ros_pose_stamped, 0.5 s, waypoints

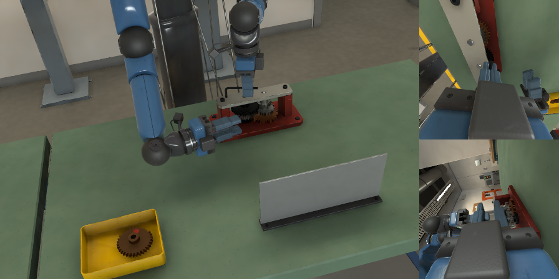R 478 -122 108, 13 99 0, 0 0 -100, 24. L 398 -27 136, 0 0 -100, 77 -64 0, 5. Base. Camera 1275 -585 807, -70 34 -63, 50 86 -10
right_pose: {position: {x: 0.4777, y: -0.1223, z: 0.1085}, orientation: {x: -0.705, y: 0.046, z: -0.048, w: 0.706}}
right_gripper: {position: 0.0240}
left_pose: {position: {x: 0.3975, y: -0.0265, z: 0.1356}, orientation: {x: 0.905, y: 0.425, z: 0.001, w: 0.000}}
left_gripper: {position: 0.0048}
base: {forward: 0.0000, left: 0.0000, turn_left: 0.000}

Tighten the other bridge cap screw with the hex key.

right_pose: {position: {x: 0.4776, y: -0.1221, z: 0.1088}, orientation: {x: -0.705, y: 0.046, z: -0.048, w: 0.706}}
left_pose: {position: {x: 0.3889, y: -0.0348, z: 0.1320}, orientation: {x: 0.898, y: 0.441, z: 0.001, w: 0.000}}
left_gripper: {position: 0.0000}
